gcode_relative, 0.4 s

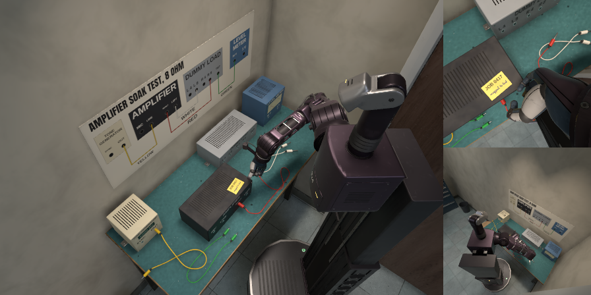R 287 -219 163, 42 62 -67, -16 -68 -72, 12, tips 14 22 91, 14 57 91, 5 36 62, -8 33 56, -18 33 50. Base. Camera 384 471 1234, 1 -63 -78, -100 1 -2

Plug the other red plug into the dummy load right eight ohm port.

G91 G1 X0.0 Y0.0 Z0.0 A0.0 B0.0 C0.0 S12.7
M100 (base) -27.0 -94.8 12.3
